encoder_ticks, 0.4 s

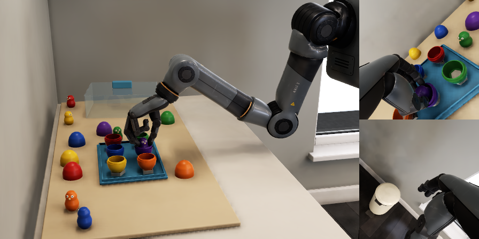R joints 4 0 -18 144 -11 -111 12, 428 -183 991, 0 0 -100, 100 0 0, 96, tips 17 -13 122, 29 106 123, 6 107 125, -18 107 121. L joints 10 5 76 119 -10 -86 -5, 172 679 896, -4 5 -100, -26 -96 -4, 21, tips 17 -28 123, 25 -66 124, 6 -64 125, -13 -42 57. Torso joints 651. Base. Camera -968 1015 1386, 88 -34 -34, -36 -93 -1
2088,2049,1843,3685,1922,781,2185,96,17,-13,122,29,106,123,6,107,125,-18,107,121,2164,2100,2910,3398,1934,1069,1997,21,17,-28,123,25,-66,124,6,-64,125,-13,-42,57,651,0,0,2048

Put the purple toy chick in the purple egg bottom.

2088,2049,1843,3686,1922,781,2185,96,17,-13,122,29,106,124,6,107,125,-18,107,121,2164,2099,2910,3398,1934,1070,1997,27,17,-24,123,25,-70,124,6,-67,125,-13,-42,57,651,0,0,2048
